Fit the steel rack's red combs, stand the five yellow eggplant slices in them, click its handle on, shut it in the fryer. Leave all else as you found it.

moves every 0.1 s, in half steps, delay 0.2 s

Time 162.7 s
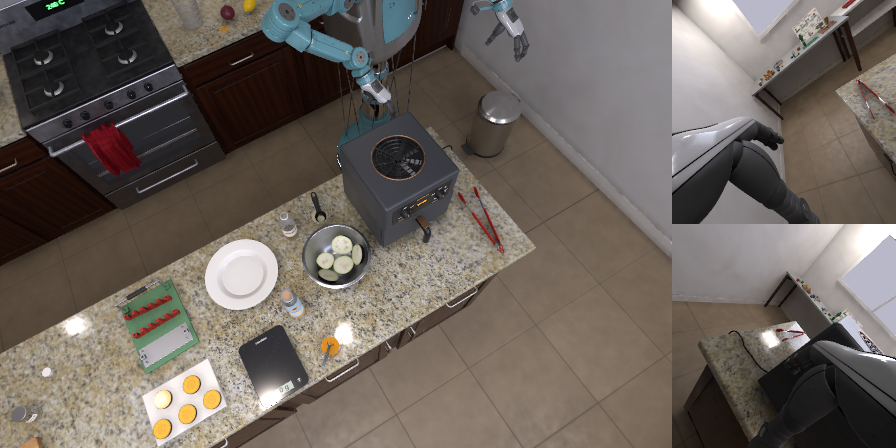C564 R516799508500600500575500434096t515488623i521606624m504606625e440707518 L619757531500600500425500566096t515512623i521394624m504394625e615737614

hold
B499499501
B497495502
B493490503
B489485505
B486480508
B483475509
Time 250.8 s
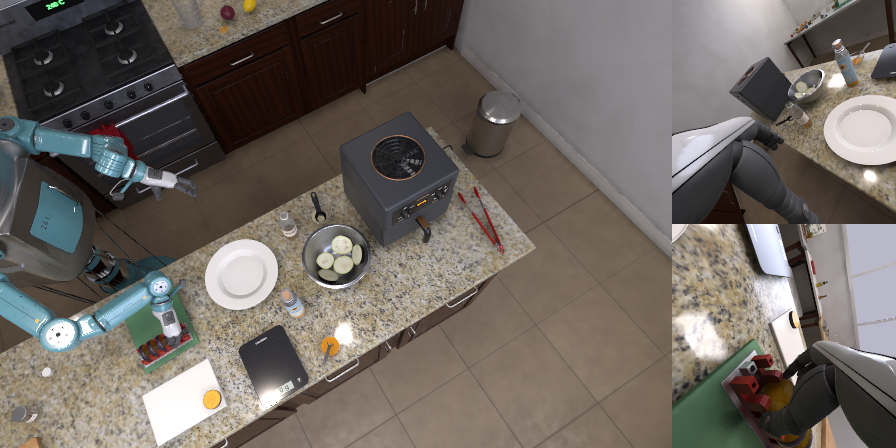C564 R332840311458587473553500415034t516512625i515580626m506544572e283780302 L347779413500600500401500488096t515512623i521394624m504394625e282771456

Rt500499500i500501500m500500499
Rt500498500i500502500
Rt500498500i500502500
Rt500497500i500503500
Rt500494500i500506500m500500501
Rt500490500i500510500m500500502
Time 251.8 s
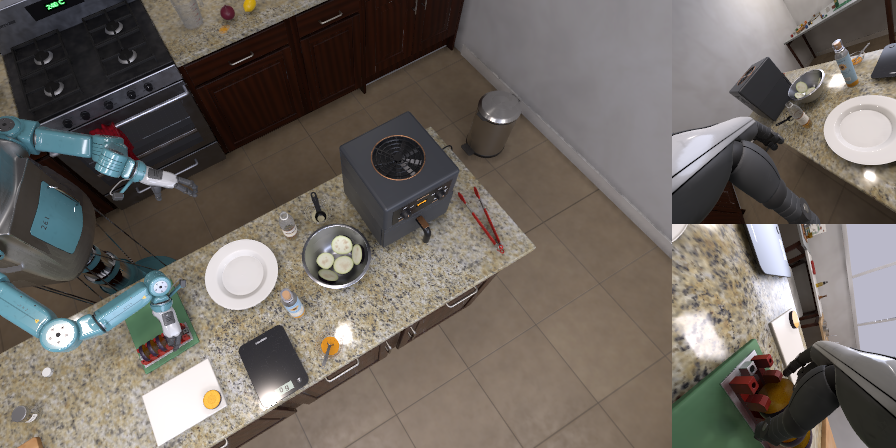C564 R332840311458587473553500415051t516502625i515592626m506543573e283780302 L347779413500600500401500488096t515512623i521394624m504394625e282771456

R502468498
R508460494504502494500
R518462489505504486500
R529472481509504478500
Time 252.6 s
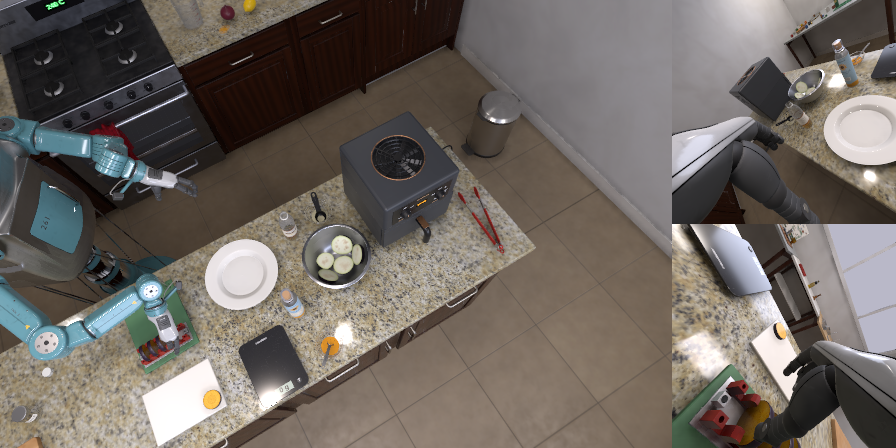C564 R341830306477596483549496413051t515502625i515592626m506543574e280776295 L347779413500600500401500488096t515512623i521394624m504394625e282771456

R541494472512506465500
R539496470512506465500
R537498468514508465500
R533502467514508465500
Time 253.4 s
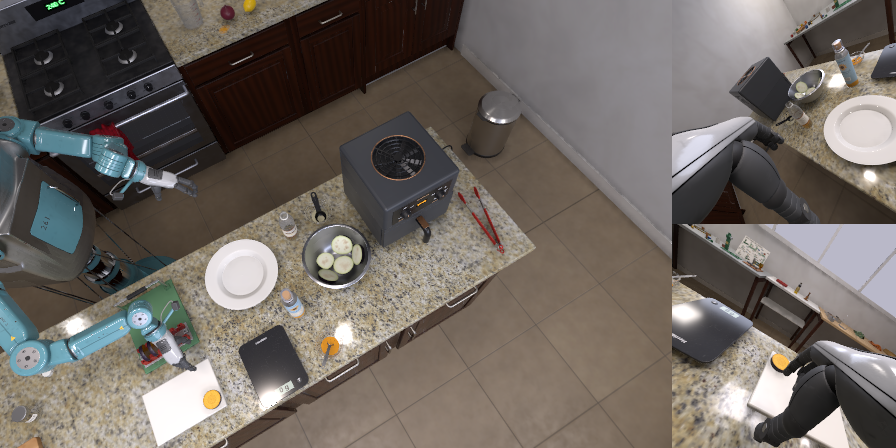C564 R358830293526597502536492407051t515502625i515592626m506543574e270775286 L347779413500600500401500488096t515512623i521394624m504394625e282771456

R520512455512508465500
R518514453512506465500
R518516451512506465500
R516520451514508465500
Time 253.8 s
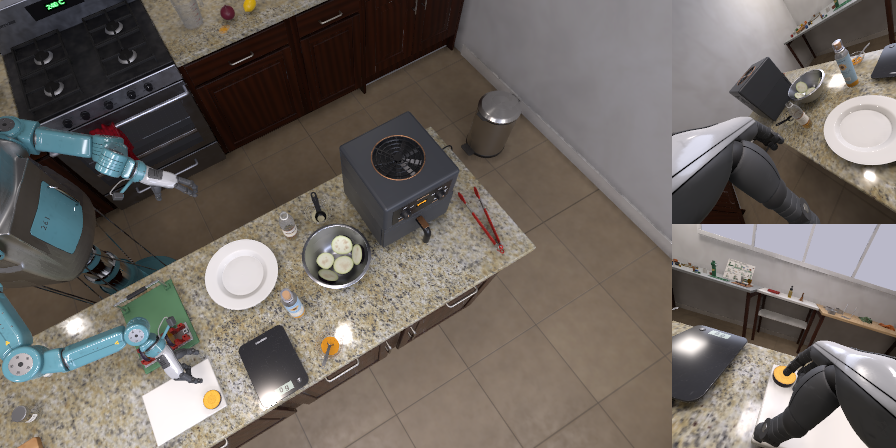C564 R364832284549587508529492405051t515502625i515592626m506543574e265777282 L347779413500600500401500488096t515512623i521394624m504394625e282771456

R512520449514508465500e484510493
R512520447512506465500
R512522449512506465500
R512522453513508467500
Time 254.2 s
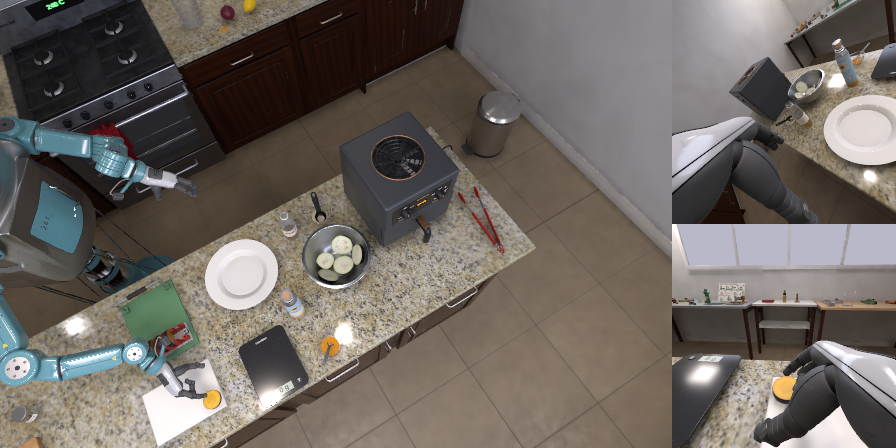C564 R368835273570570513523495403051t515502625i515592626m506543574e261779281 L347779413500600500401500488096t515512623i521394624m504394625e282771456

R512522453513508469500e495546522
R508530464509506474500e497554532
R503540474505504482500e502554538
R501528488504502492500e503534528
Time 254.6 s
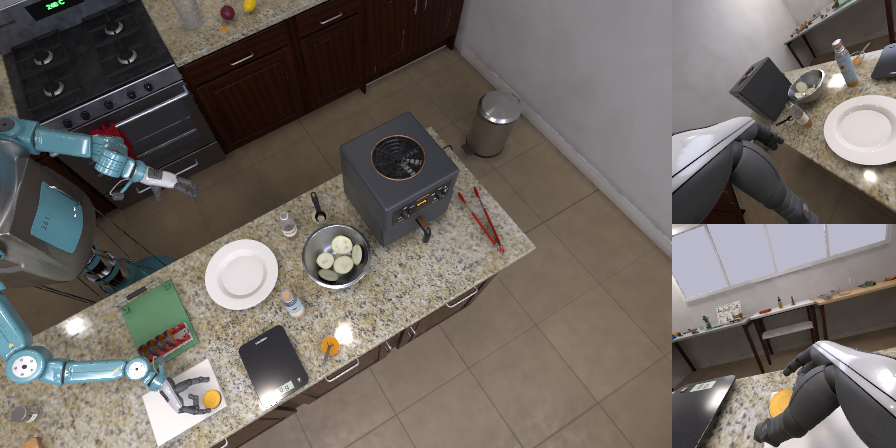C564 R371840264584552515518499402051t515502625i515592626m506543574e260788285 L347779413500600500401500488096t515512623i521394624m504394625e282771456

Re500512510
hold
hold
R500514500t500502500
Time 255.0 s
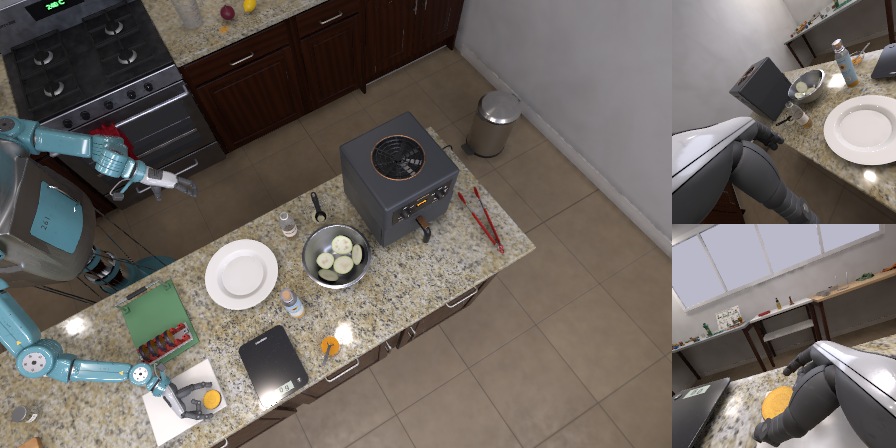C564 R371844262586549515517501402051t515502625i515592626m506543574e260793289 L347779413500600500401500488096t515512623i521394624m504394625e282771456

R498526502498502498500t500507500i500494500e503526524
R498522504t500511500i500490500e501524522
Ri500491500
Rt500501500i500501500
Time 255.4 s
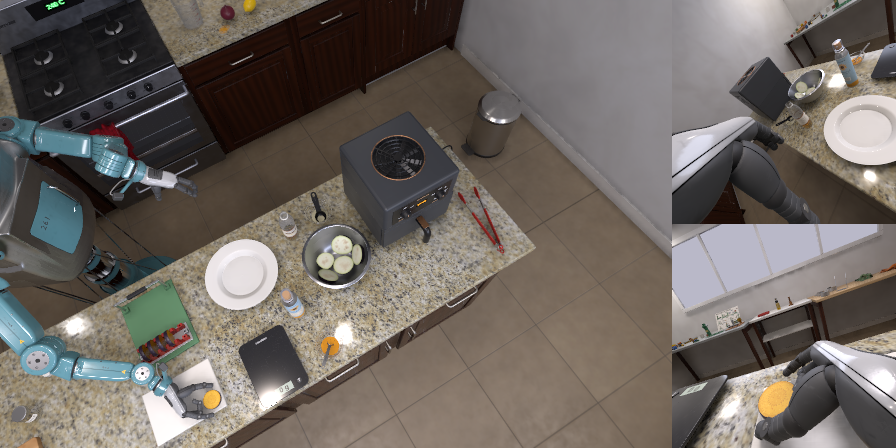C564 R371847263586548514516500401043t516508625i515587626m506543574e261796292 L347779413500600500401500488096t515512623i521394624m504394625e282771456

Rt500501500i500500499m500500498
Rt500501500
Ri500498500m500500497
Ri500498500m500500502
R500496500i500497500m500500502
R496480504498498504500t500501500i500497500m500500501
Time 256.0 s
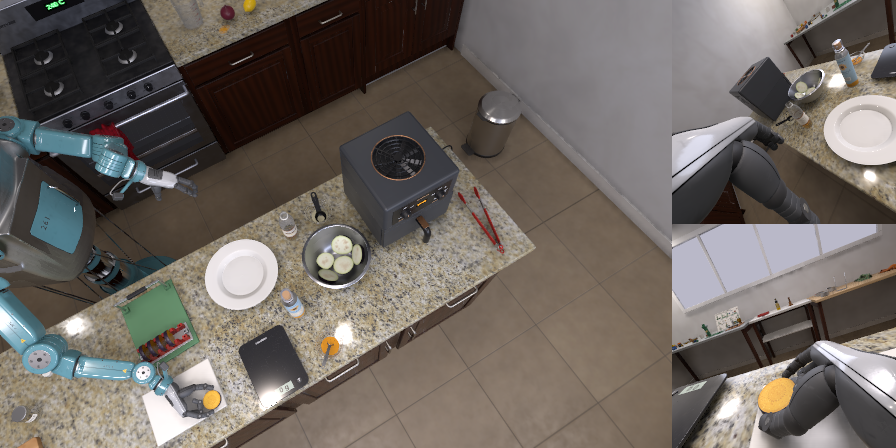C564 R371847263587548514516500401037t515511625i515584625m506543571e261796292 L347779413500600500401500488096t515512623i521394624m504394625e282771456

R491460512496498510500t500502500m500500498e477480467
R481450531493496520500i500498500e470472457
R476448547489494531500m500500498e476460455
R472456553486492537500i500498500
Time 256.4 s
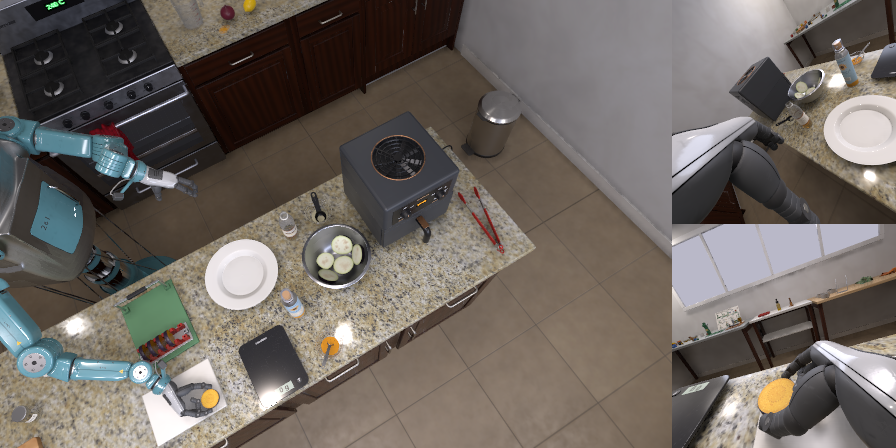C564 R369842265584553514517498401036t515511625i515582625m506543572e256792286 L347779413500600500401500488096t515512623i521394624m504394625e282771456

R474464551486490539500t500503500m500500499
R476470547488490537500
R478476543488492535500i500498500
R482482537487492533500
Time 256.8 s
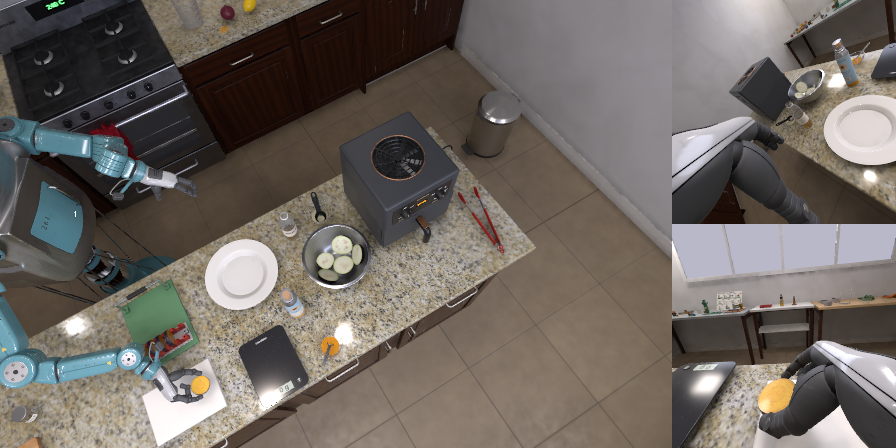C564 R363834275566574512524494403036t515512625i515582625m506543571e255784280 L347779413500600500401500488096t515512623i521394624m504394625e283771456

R485482533487494531500i500497500
R486484535487494533500
R484486535487492533500
R484488537487492533500
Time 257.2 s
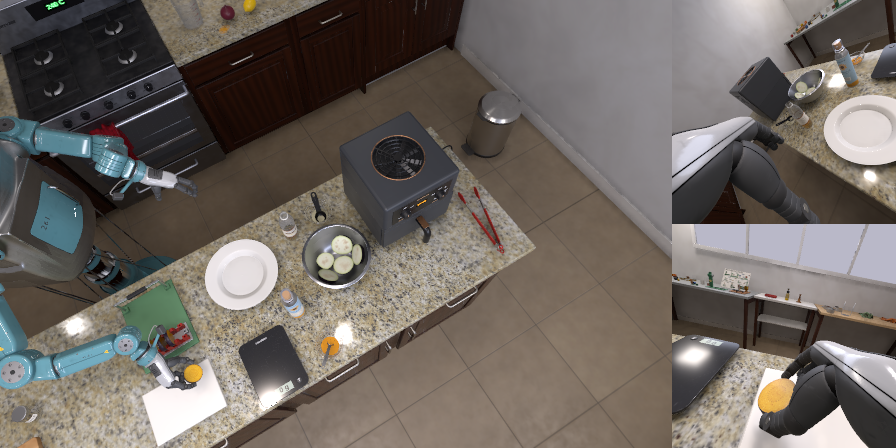C564 R358830283547588507530491405035t515512625i515581625m506543571e260782281 L347779413500600500401500488096t515512623i521394624m504394625e282771456

R484488537488494535500
R486490537488494535500
R486492537487492533500
R484492535487492533500e535488524
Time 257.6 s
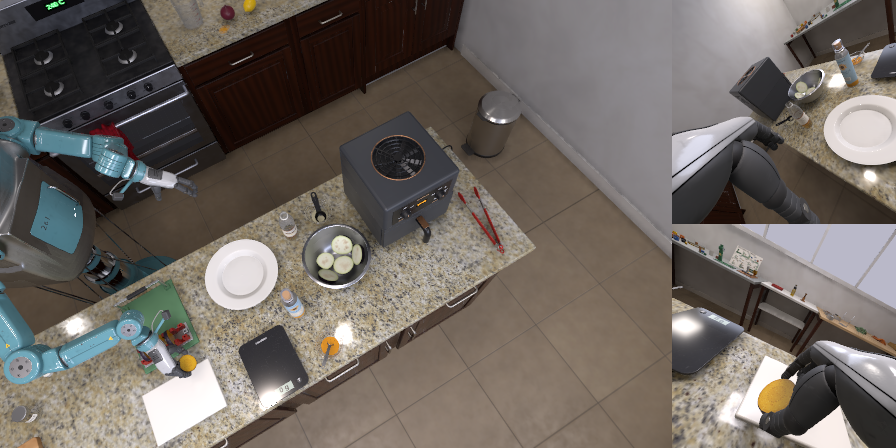C564 R354828291523597500537491408035t515512625i515581625m506543571e266782286 L347779413500600500401500488096t515512623i521394624m504394625e282771456

R484492535487494531500e535486524
R486494535487494531500
R484498537489494531500
R482500541487494533500
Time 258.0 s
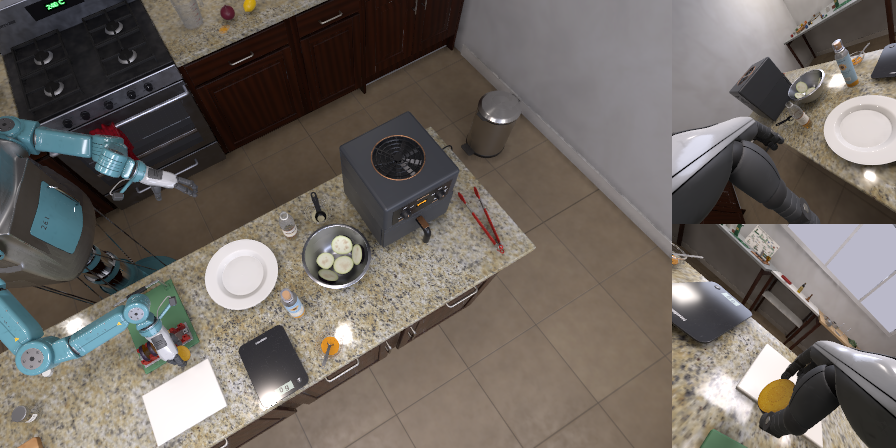C564 R349827298500600492544492411035t515512625i515581625m506543571e274780291 L347779413500600500401500488096t515512623i521394624m504394625e282771456

R478502545488494535500
R476508551486492535500
R474516551488492535500e532500547
R478524545489494529500e528492539
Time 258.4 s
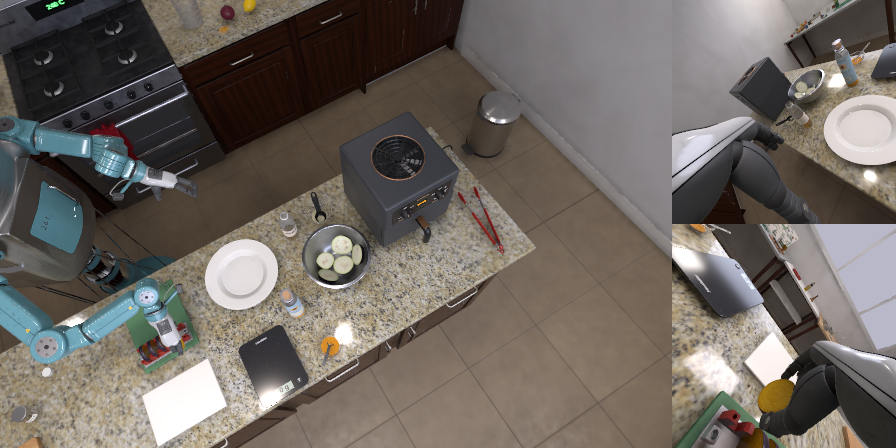C564 R344827306477596482550496413035t515512625i515581625m506543571e281781300 L347779413500600500401500488096t515512623i521394624m504394625e282771456

R483526533491496520500e523490531
R491518516495498512500
hold
R500500500
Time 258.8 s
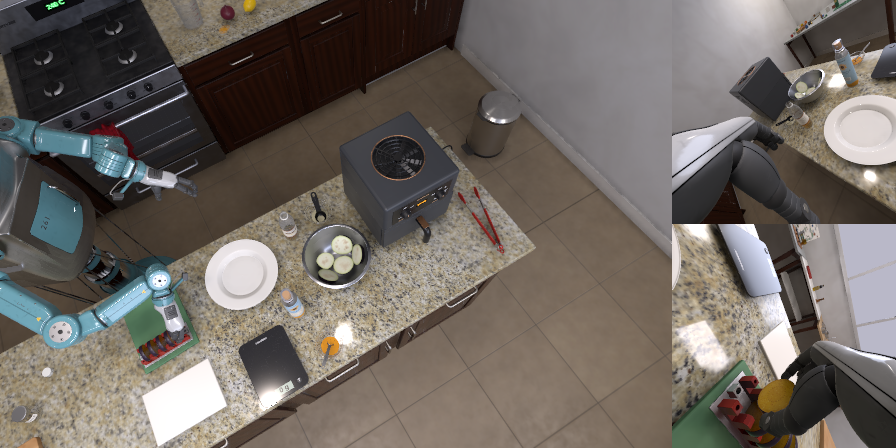C564 R339831315460588473554499416035t515512625i515580625m506543571e286780307 L347779413500600500401500488096t515512623i521394624m504394625e282771456

hold
hold
hold
R498510500502500500500
R496520500
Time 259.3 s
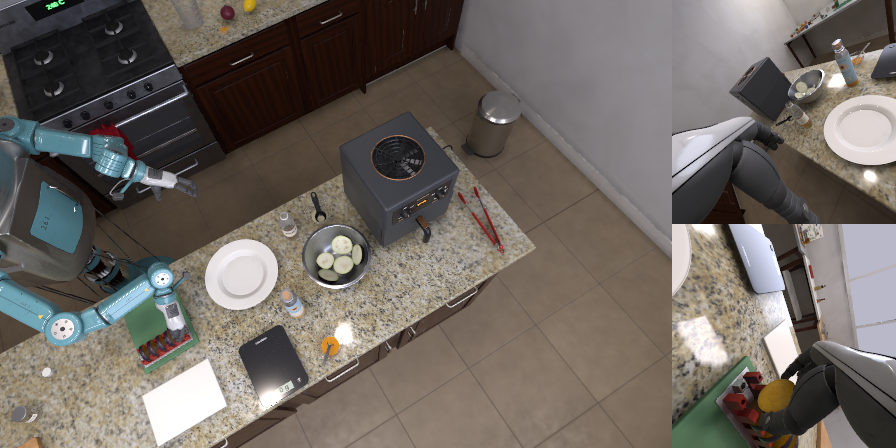C564 R339831315459587473554499416035t515513625i515580625m506543571e286780307 L347779413500600500401500488096t515512623i521394624m504394625e282771456

R498524500
R500526500500502500500
R502530502
R504528502
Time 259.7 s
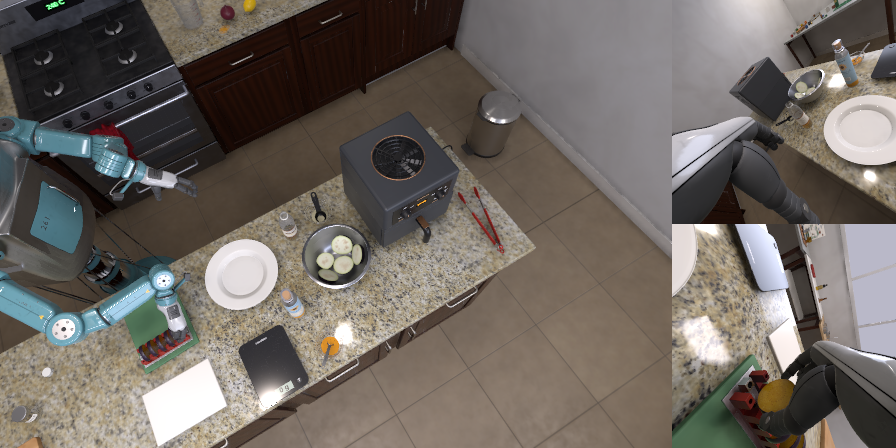C564 R339836315459588474553500415035t515513625i515580625m506543571e285782308 L347779413500600500401500488096t515512623i521394624m504394625e282771456

R502518502
hold
hold
hold
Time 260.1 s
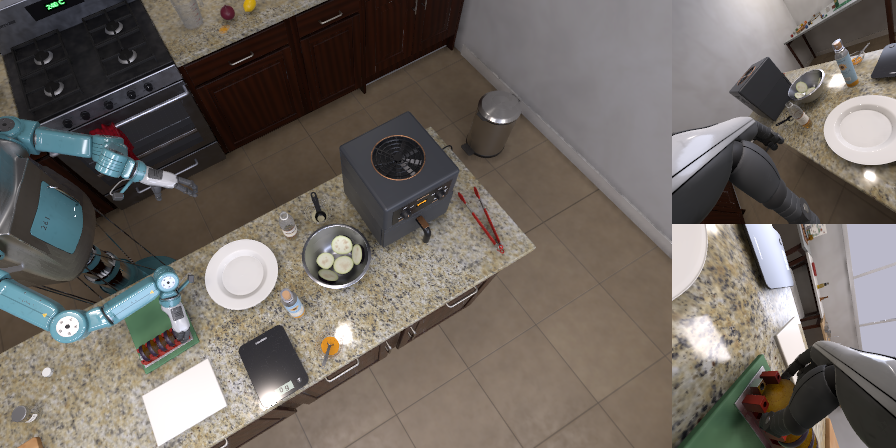C564 R339840315459588475553500415034t515513625i515580625m506543571e285783309 L347779413500600500401500488096t515512623i521394624m504394625e282771456

Ri500499500
Rt499500500i500499500
Rt500499500i500501500
Rt500498500i500502500
Rt500497500i500503500
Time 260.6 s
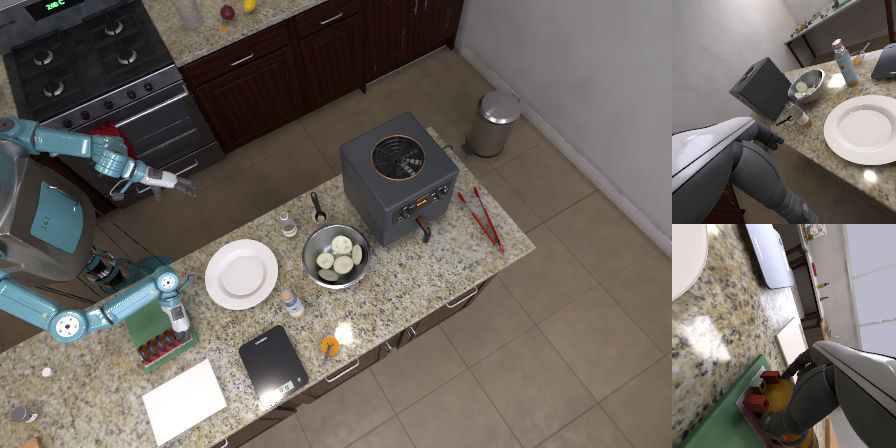C564 R339840315459588474553500415035t515512625i515581625m506543571e285783309 L347779413500600500401500488096t515512623i521394624m504394625e282771456

Rt500497500i500503500
Rt500492500i500509500m500500501
Rt500492500i500509500m500500502
Rm500500503
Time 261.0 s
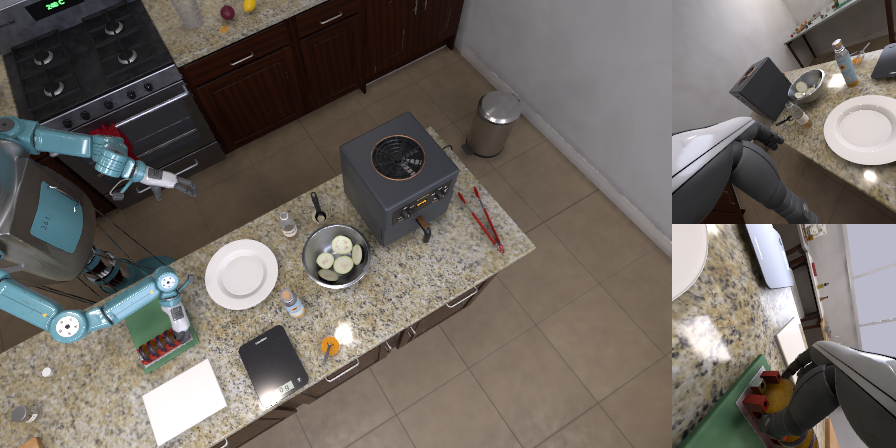C564 R339840315459588474553500415040t515509625i515584626m506543571e285783309 L347779413500600500401500488096t515512623i521394624m504394625e282771456

hold
R500492500
R500480500m500500501
R500462500
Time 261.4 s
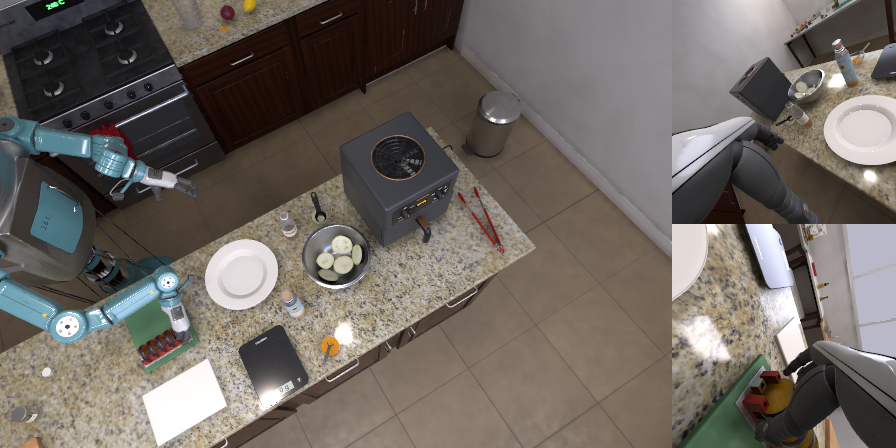C564 R339840315459588474553500415051t515502625i515592626m506543573e285783309 L347779413500600500401500488096t515512623i521394624m504394625e282771456

R500446500e507468484
R502440500e511450481
R500444500e513444483
R500460498500500500500e509456488
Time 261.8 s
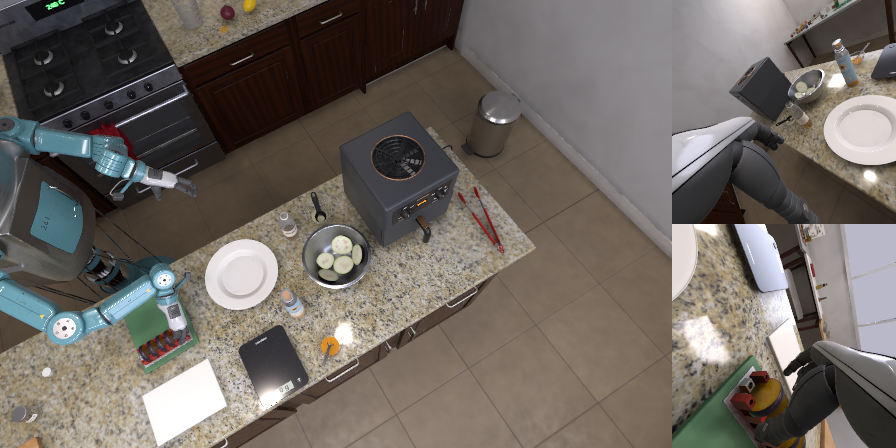C564 R339831315459588474553500415051t515502625i515592626m506543574e287777306 L347779413500600500401500488096t515512623i521394624m504394625e282771456

Re506476496
hold
R500500500
hold
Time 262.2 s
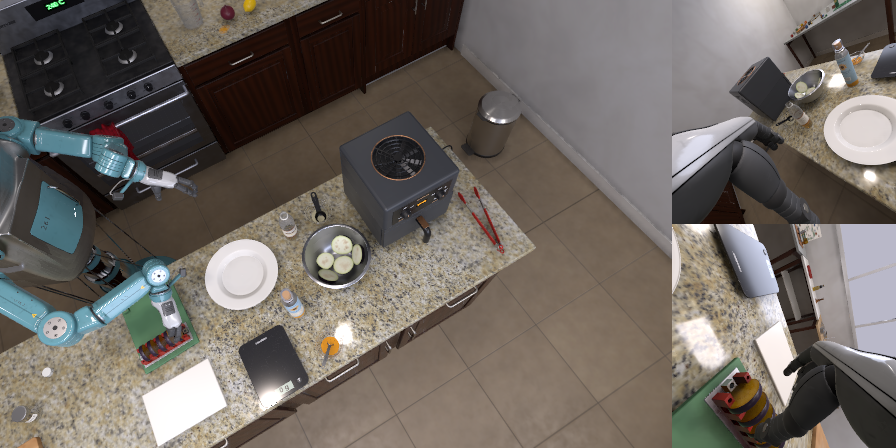C564 R339824315459588474553500415051t515502625i515592626m506543574e288771305 L347779413500600500401500488096t515512623i521394624m504394625e282771456

Rt500499500i500501500m500500501
Rt500496500i502504500m500501512
Rt500492500i504509500m498515535
Rt501489499i505511499m498537546
Rt501490498i504509498m498557536
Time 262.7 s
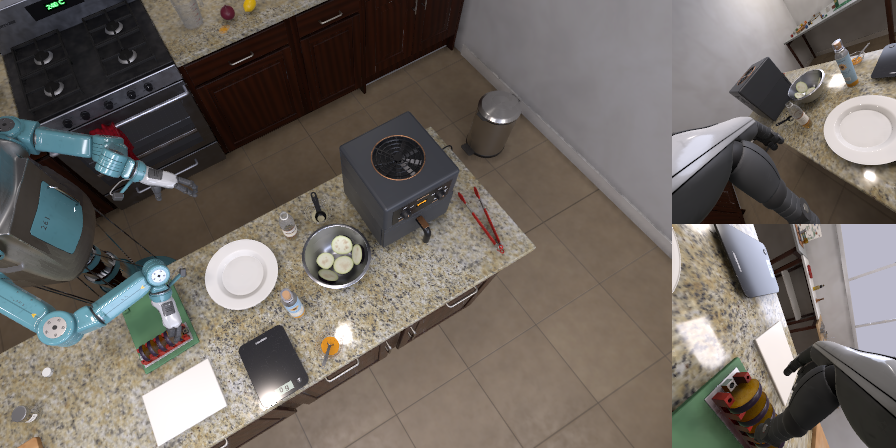C564 R339824315459588474553500415055t515499625i516595626m506543582e288771305 L347779413500600500401500488096t515512623i521394624m504394625e282771456

Rm500542517
Rm500527502
Rm500512499
hold
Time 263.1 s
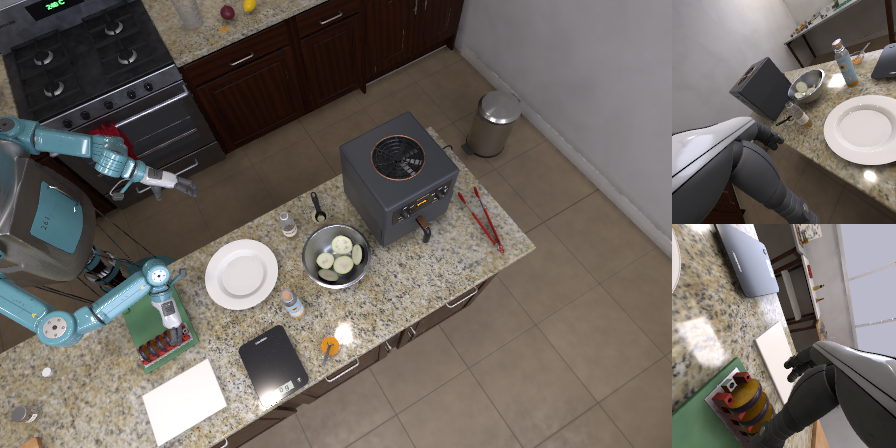C564 R339824315459588474553500415096t515488623i521606624m504597626e288771305 L347779413500600500401500488096t515512623i521394624m504394625e282771456

R492498508502500498500t500505502i500489502m500493500
R475496521506500492500t500511502i500483502m500488500e493486480
R453494534509500486500t500511501i500485501m500489500e486474467
R434490547511500481500t500512500i500489500m500489500e482472461
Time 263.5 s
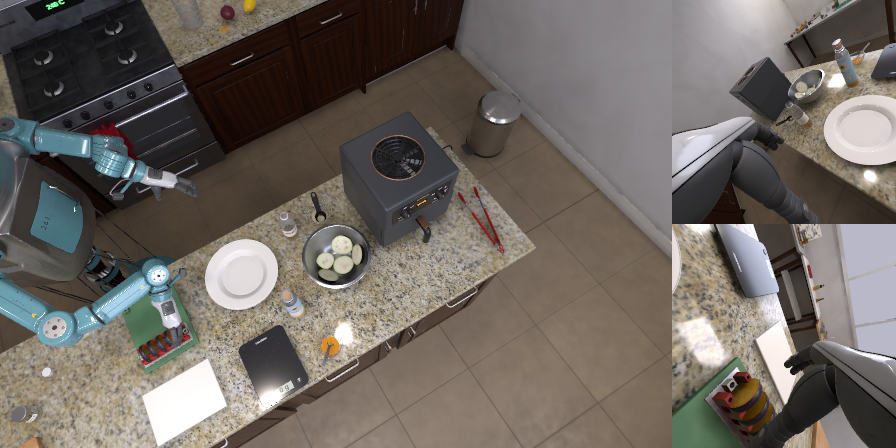C564 R338824316461589475553500415095t516490624i521600625m504600626e287770303 L347779413500600500401500488096t515512623i521394624m504394625e282771456

R422490556515500479500i500489500m500488500e482474465
R420490558515500477500i500489500m500488500e485478471
R420488558515500477500t499503499i500489500m500488500e489480480
R420490558515502479500t499508500i500488500m500488500e496484490
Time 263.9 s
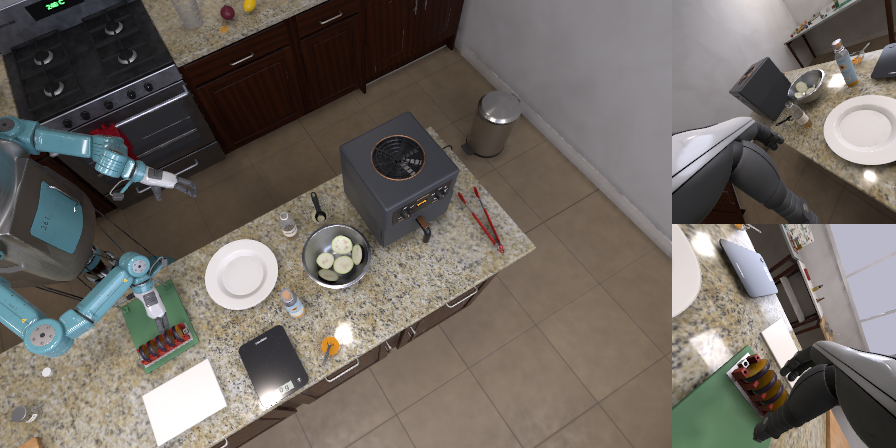C564 R324823327475595483554500416065t516504625i521583626m504585626e283764295 L347779413500600500401500488096t515512623i521394624m504394625e282771456

R420490558517502479500t500511500i500495500m500489500e502484500
R421492560517500479500t500510500i500495500m500494500e510482510
R434500551513500481500t500510500m500497500e517484519
R455516534509500488500t500503500i500498500e515494523
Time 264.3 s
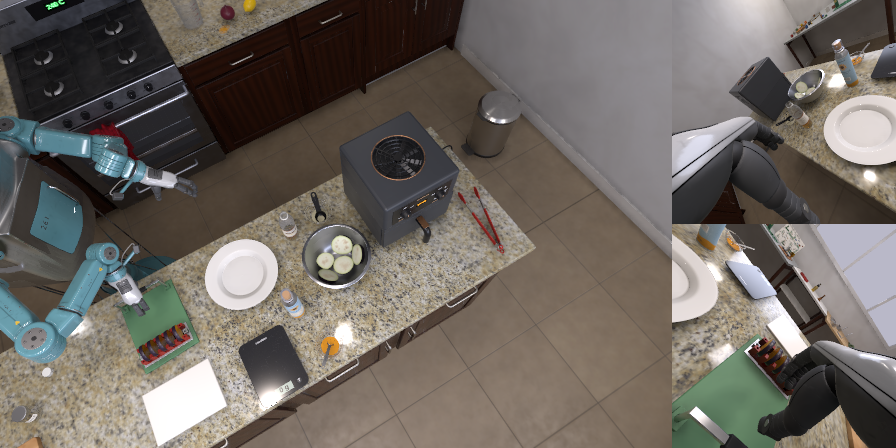C564 R308821340491599494554500416044t515513625i521571626m504571626e284761295 L347779413500600500401500488096t515512623i521394624m504394625e282771456

R477520519506500494500t500501499i500498499m500499499e511498516
R490512508t500503500i501500500e506498510
R498502502t500506500
Ri500501500m500501500
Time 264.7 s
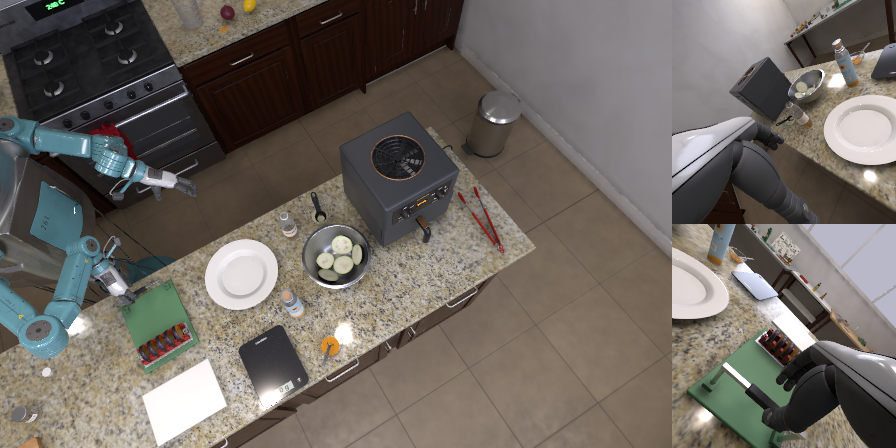C564 R300823346500600500554500416036t515518624i521568625m504569625e286760298 L347779413500600500401500488096t515512623i521394624m504394625e282771456

Rt500503499i500498499m500500501
R500508500t500503500i500497500m500499501
R500524502t500505500i500496500m500496500e506498510
R500530502498502500500m500495499e511496514
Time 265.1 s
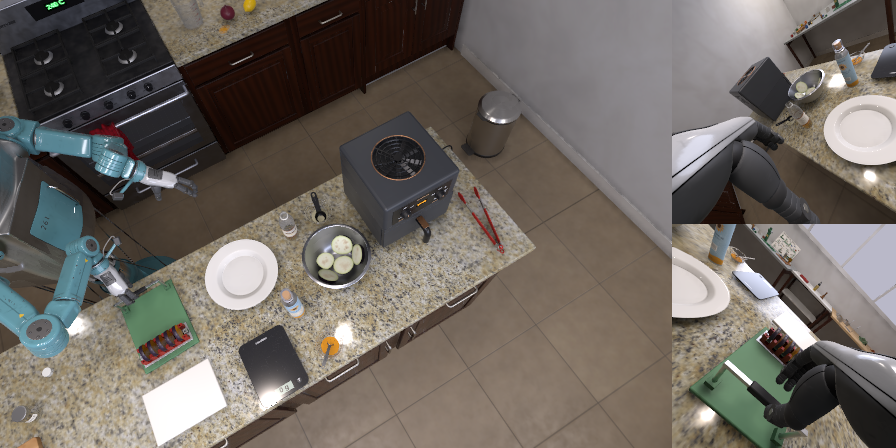C564 R300823346500600500554501416030t515524624i521568625m504569625e286760298 L347779413500600500401500488096t515512623i521394624m504394625e282771456

R500524500t500505500i500496500m500495500e506502510
R500514500t500505500i500496500m500495500e502504502
Rt500504500i500496500m500496500
Rt500504500i500496500m500495500
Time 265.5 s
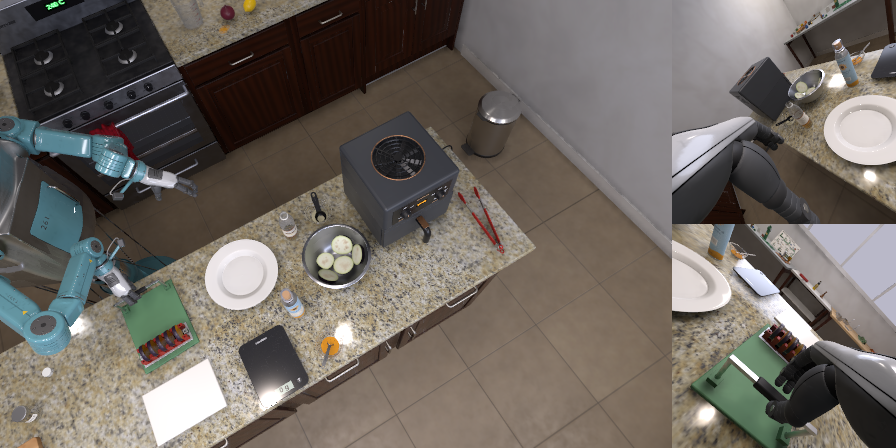C564 R300829346499600499553500415020t515529624i521564625m504564625e287760300 L347779413500600500401500488096t515512623i521394624m504394625e282771456

R500500500t500505500i500496500m500495500
Ri500496500m500495500
Rt499500500m500501500
Rt500508497i499496498m500498498
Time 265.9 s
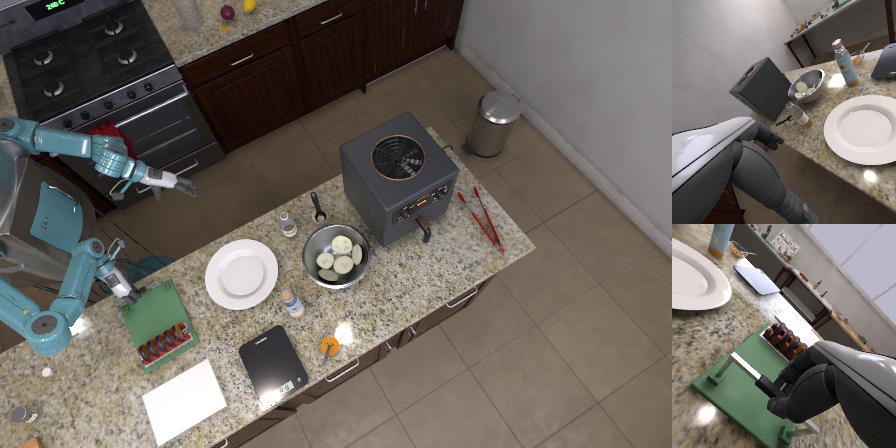C564 R300829346500600500553500415012t515533625i521559625m504559626e287760300 L347779413500600500401500488096t515512623i521394624m504394625e282771456

Rt501516494i499492496m500495497
R500492500t502521492i499489495m500493497
R500474500
R504462494m501493497
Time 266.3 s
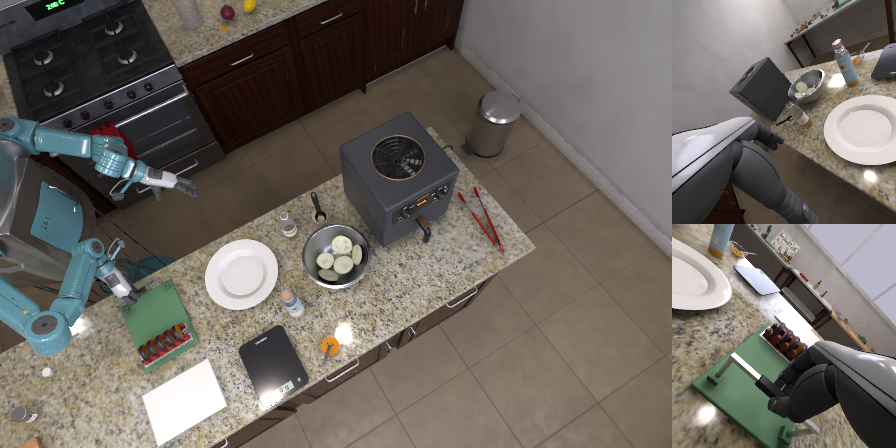C564 R300829346499600499553500415009t515534624i521558625m504559625e287760300 L347779413500600500401500488096t515512623i521394624m504394625e282771456

R509458482t502518494
R520458461
R533460438
R543464424e443468434
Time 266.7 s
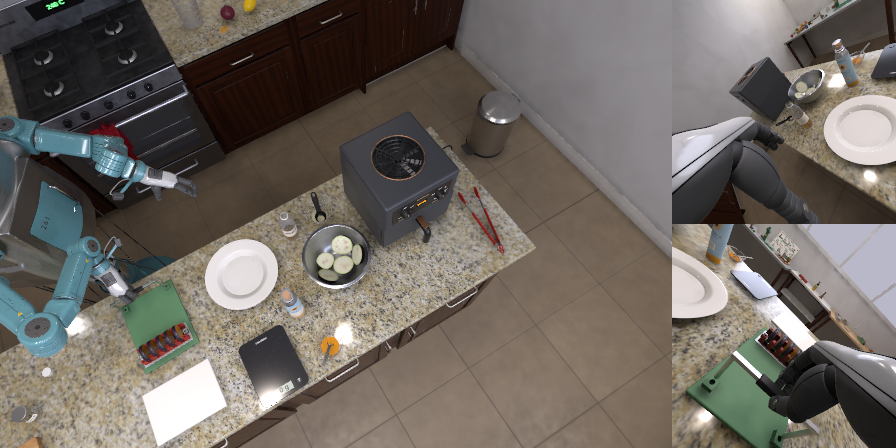C564 R301821344500600500553500415009t515535624i521558625m504559625e284755295 L347779413500600500401500488096t515512623i521394624m504394625e282771456

R545470422e441474441
R547474426e444482446
R547478428e448492456
R547484432500500498500e457498468
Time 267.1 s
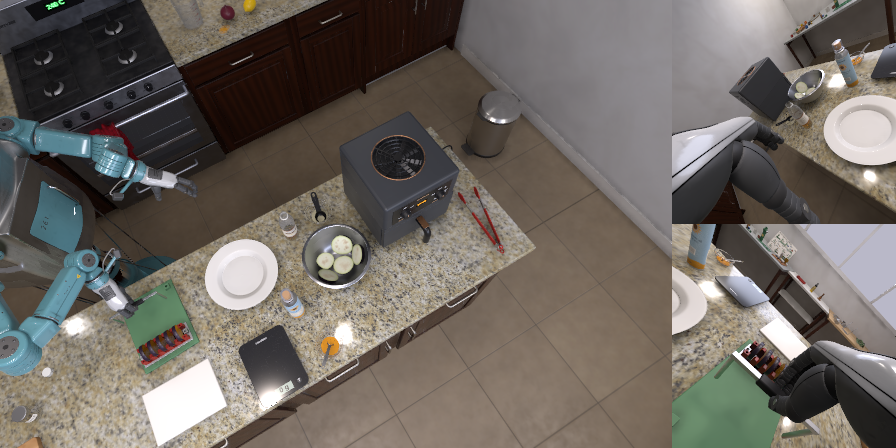C564 R310814328499600500553500415009t515535624i521558625m504559625e272750282 L347779413500600500401500488096t515512623i521394624m504394625e282771456

R543490436e465496476
R541506440
R541532442
R532548455
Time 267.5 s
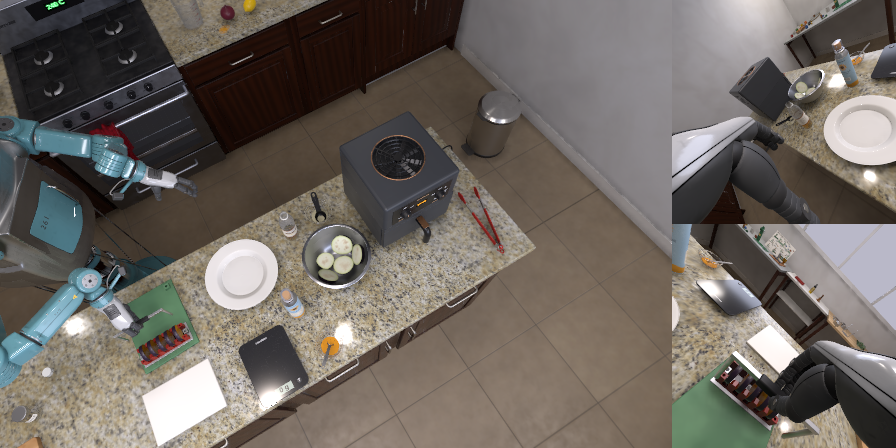C564 R320811314500600500553500415009t515535624i521558625m504559625e264749276 L347779413500600500401500488096t515512623i521394624m504394625e282771456

R517546477
R504534494
hold
R500504502
